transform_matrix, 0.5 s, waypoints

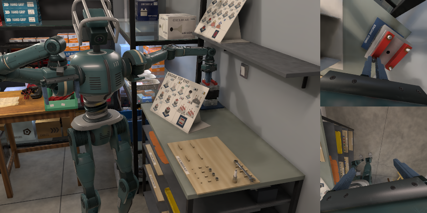R 360 -299 418, 0 0 -100, 0 -100 0, 110. L 50 812 204, 2 0 -100, 2 100 0, 12. Base. Camera 1442 -601 842, -75 54 -40, 58 82 1
right matrix: 1.000 0.000 -0.001 0.360 0.000 -1.000 0.001 -0.299 -0.001 -0.001 -1.000 0.418; gripper: 0.110
left matrix: -1.000 0.021 0.018 0.050 0.021 1.000 -0.004 0.812 -0.018 -0.003 -1.000 0.204; gripper: 0.012
base: 0.000 0.000 0.000

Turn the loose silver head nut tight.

right matrix: 1.000 0.000 -0.001 0.360 0.000 -1.000 0.000 -0.298 -0.001 0.000 -1.000 0.418
left matrix: -0.369 0.929 0.014 0.050 0.929 0.369 -0.006 0.812 -0.010 0.011 -1.000 0.204; gripper: 0.009
